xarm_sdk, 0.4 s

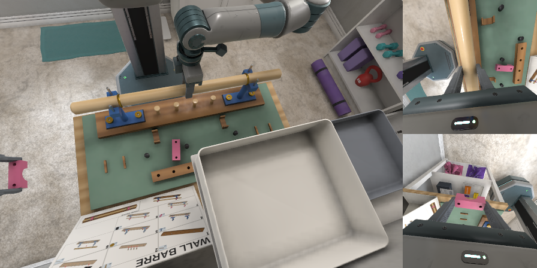R 660 -461 132, 0 41 -91, -100 -1 0, 86. L 498 120 187, 0 0 -100, 100 0 0, 39. Base. Camera 838 16 772, -27 18 -95, 25 96 11
right.set_servo_cartesian([660.2, -461.3, 132.4, -180.0, 23.9, -89.7])
right.set_gripper_position(569)
left.set_servo_cartesian([498.2, 120.3, 186.8, 180.0, 0.2, 90.1])
left.set_gripper_position(259)
base.move(0.0, 0.0, 0.0)

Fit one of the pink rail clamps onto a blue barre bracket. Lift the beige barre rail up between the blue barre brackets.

right.set_servo_cartesian([655.7, -451.8, 139.2, -180.0, 23.9, -89.7])
right.set_gripper_position(502)
left.set_servo_cartesian([497.5, 120.3, 185.2, 179.7, 0.4, 90.1])
left.set_gripper_position(339)
